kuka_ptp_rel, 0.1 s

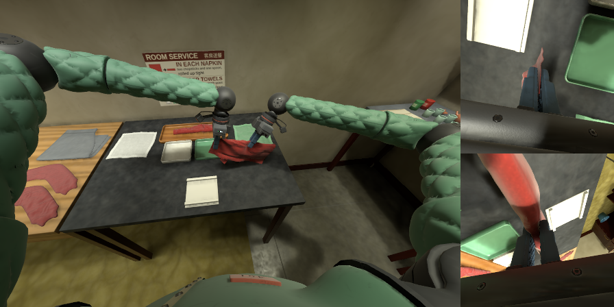R joints 73 57 -80 115 110 -70 -33, 648 -167 949, -23 54 -81, -96 1 27, 9. L joints 103 23 -110 110 102 -85 -8, 644 -8 962, -13 22 -97, 99 -1 -14, 2. Torso joints 672. Base. Head -7 46. Camera 144 -13 1432, 68 -8 -72, -12 -99 0

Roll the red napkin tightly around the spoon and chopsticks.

R: PTP_REL {A1 -0.16, A2 1.13, A3 0.05, A4 1.00, A5 -0.17, A6 -0.22, A7 0.04}
R: GRIP(5.0)
L: PTP_REL {A1 -0.21, A2 -0.42, A3 0.35, A4 0.55, A5 -0.01, A6 0.31, A7 0.97}
L: GRIP(3.2)
